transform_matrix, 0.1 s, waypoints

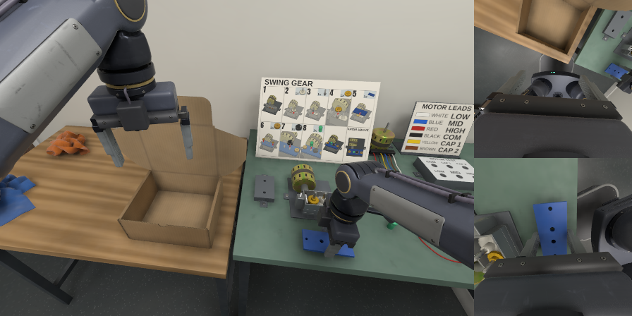R 291 -294 27, 0 0 -100, -94 34 0, 55. L 369 77 300, 0 0 -100, 0 -100 0, 110. Base. Camera 55 -16 535, 76 -14 -64, -18 -98 0
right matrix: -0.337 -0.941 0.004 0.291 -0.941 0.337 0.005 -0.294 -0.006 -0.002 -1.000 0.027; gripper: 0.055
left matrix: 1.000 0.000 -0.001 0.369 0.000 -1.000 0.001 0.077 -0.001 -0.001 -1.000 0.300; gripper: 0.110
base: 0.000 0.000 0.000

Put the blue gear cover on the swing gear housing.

right matrix: -0.337 -0.942 -0.002 0.312 -0.942 0.337 0.004 -0.298 -0.004 0.003 -1.000 0.064; gripper: 0.045
left matrix: 1.000 0.000 0.000 0.370 0.000 -1.000 0.000 0.077 0.000 0.000 -1.000 0.300
base: 0.000 0.000 0.001
